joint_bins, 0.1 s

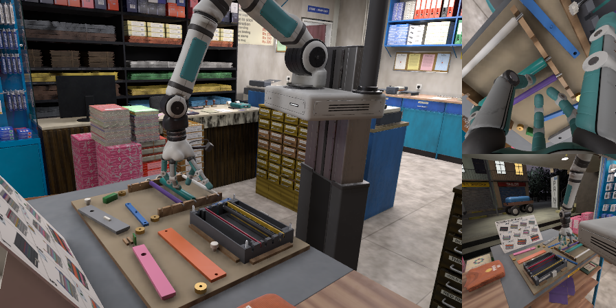R joints -7 48 110 -1 27 -12, 513 57 90, -8 -2 -100, 94 33 -8, 29, tips 0 -22 147, 111 -36 131, 13 18 146, -13 18 147, -112 -37 129. Torso joints 886. Base. Camera 689 1080 485, -30 -91 -27, -95 31 2

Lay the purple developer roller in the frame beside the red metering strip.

136 132 122 130 127 118 46 128 128 128 128 128 128 128 128 128 128 128 128 128 128 128 128 128 128 128
